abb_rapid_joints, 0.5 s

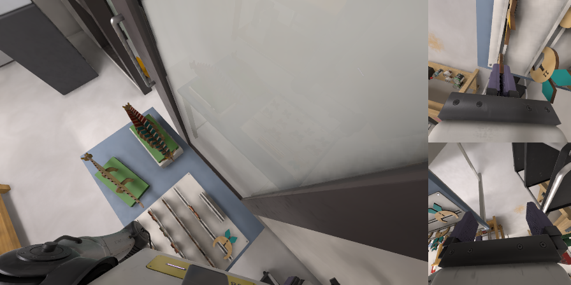R joints -66 21 19 133 -148 87 -139, -23 -371 184, -30 7 -95, -62 -77 14, 94. L joints 0 10 -126 97 5 -88 2, -198 31 74, -17 10 -98, 82 -54 -20, 6. Torso joints 683. Camera 215 13 920, 36 9 -93, 24 -97 0
T_ROB_R: MoveAbsJ [-66.4,20.5,18.6,132.8,-148.5,87.3,-139.5], vmax, fine, tool0;
T_ROB_R: g_MoveTo 94.0;
T_ROB_L: MoveAbsJ [0.1,10.5,-125.7,97.4,5.2,-87.8,1.7], vmax, fine, tool0;
T_ROB_L: g_MoveTo 5.7;
Set_torso [682.5];

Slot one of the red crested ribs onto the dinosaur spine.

T_ROB_R: MoveAbsJ [-66.3,20.5,18.6,132.8,-148.5,87.3,-139.5], vmax, fine, tool0;
T_ROB_L: MoveAbsJ [3.3,21.0,-126.4,119.0,0.8,-99.6,9.3], vmax, fine, tool0;
T_ROB_L: g_MoveTo 0.0;
